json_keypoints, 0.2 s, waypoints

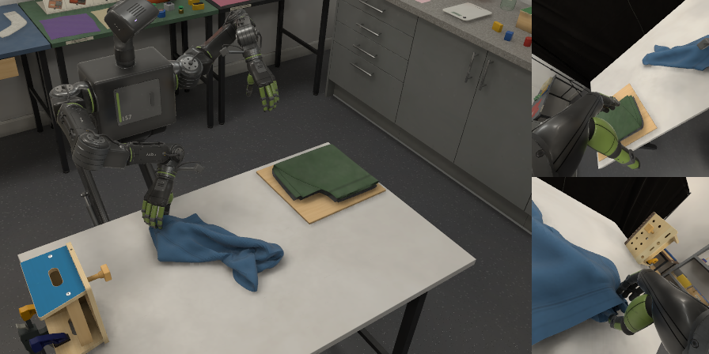R 430 -87 40, 15 -17 -97, 65 -72 23, 41, tips 15 19 124, 21 74 125, 4 75 125, -13 76 122, -28 78 109. L 286 364 282, 0 0 -100, -100 0 0, 96, tips 15 12 123, 21 -106 124, 4 -106 125, -13 -107 122, -28 -104 102. Base. Camera 1728 -628 1315, -64 46 -62, 56 83 5
{"right": {"points": [412.3, -66.7, 156.5, 410.6, -65.0, 32.7, 450.3, -109.0, 46.5], "thumb": [14.8, 19.0, 124.4], "index": [20.8, 74.4, 125.2], "middle": [4.0, 75.4, 125.1], "ring": [-12.8, 75.8, 121.5], "little": [-27.6, 77.6, 109.3]}, "left": {"points": [286.5, 364.2, 401.8, 228.4, 364.0, 281.8, 344.4, 364.0, 281.8], "thumb": [15.0, 12.0, 123.1], "index": [21.1, -105.6, 124.2], "middle": [4.0, -106.2, 125.3], "ring": [-12.6, -106.9, 121.5], "little": [-28.2, -104.4, 102.2]}, "base": [0.0, 0.0, 0.000]}

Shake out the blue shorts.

{"right": {"points": [411.9, -66.7, 157.8, 408.4, -63.3, 33.5, 451.9, -110.6, 48.5], "thumb": [14.8, 15.0, 124.4], "index": [20.7, 78.4, 125.2], "middle": [4.0, 78.4, 125.1], "ring": [-12.8, 78.9, 121.5], "little": [-27.6, 81.6, 109.3]}}
